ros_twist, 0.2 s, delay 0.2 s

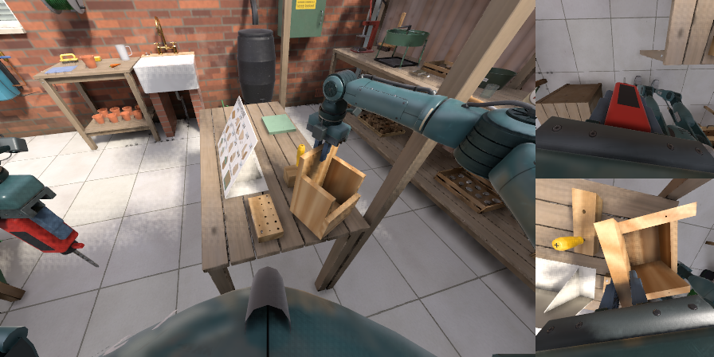R 600 -164 266, 3 3 -100, -78 -63 -5, 18. L 297 399 322, -1 -1 -100, 1 -100 1, 42. Base. Head 0 44. Camera 113 0 635, 72 0 -70, 0 -100 0

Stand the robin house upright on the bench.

right_twist: {linear: {x: 0.042, y: -0.011, z: -0.020}, angular: {x: 0.03, y: 0.08, z: -0.48}}
right_gripper: {position: 0.000}
left_twist: {linear: {x: 0.000, y: 0.000, z: 0.000}, angular: {x: 0.00, y: 0.00, z: 0.00}}
left_gripper: {position: 0.032}
cmd_vel: {linear: {x: 0.000, y: 0.000}, angular: {z: 0.00}}
head: {pan: 0.00, tilt: 0.00}
